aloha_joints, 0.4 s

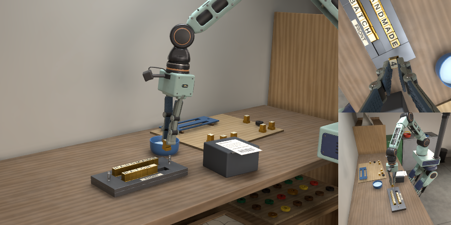R joints -19 40 26 96 -17 43 -29, 451 350 904, 2 11 -99, 98 -18 0, 14. Torso joints 354. Base. Camera -521 1166 1298, 74 -62 -25, -64 -77 2
[-0.325, 0.691, 0.453, 1.678, -0.302, 0.757, -0.508, 0.10, 0.354, 0.000, 0.000, 0.000]

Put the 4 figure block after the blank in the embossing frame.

[-0.381, 0.748, 0.492, 1.647, -0.344, 0.749, -0.585, 0.05, 0.354, 0.000, 0.000, 0.000]
